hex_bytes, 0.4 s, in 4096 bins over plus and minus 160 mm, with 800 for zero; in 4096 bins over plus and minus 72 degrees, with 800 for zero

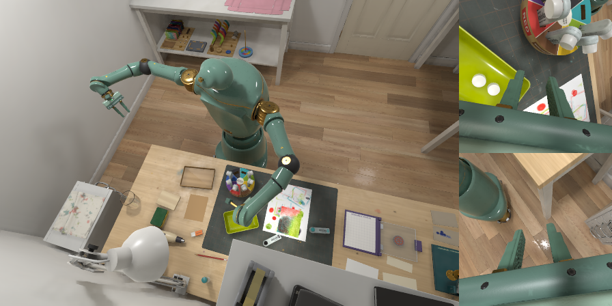R -735 1125 883, 44 82 -36, -64 0 -77, 34. L -16 1193 325, 7 87 49, 71 -38 59, 34. Base. Camera 2060, -8 89 46, 100 9 0

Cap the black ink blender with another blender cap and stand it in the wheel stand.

800800800800800800B146A266F7EE91B4F867EB05800800800
